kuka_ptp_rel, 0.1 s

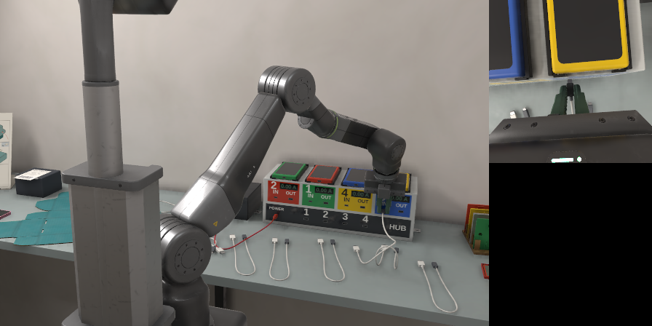R joints 31 53 55 15 53 -38, 660 -387 103, 39 0 -92, 0 -100 0, 11. Torso joints 451. Base. Camera -848 -440 641, 92 29 -27, 31 -95 1

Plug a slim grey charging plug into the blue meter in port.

PTP_REL {A1 -0.23, A2 0.61, A3 -1.12, A4 -0.19, A5 0.46, A6 0.43}
GRIP(0.0)
